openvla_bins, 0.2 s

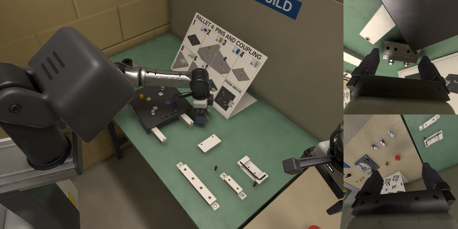R 317 148 530, 0 64 76, -26 -74 62, 94. L 131 -11 1067, 15 66 73, 19 -75 64, 93. Base. Camera 847, 0 -64 -77

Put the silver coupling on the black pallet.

128 128 128 128 128 128 255 129 132 132 128 128 128 253 128 128 128
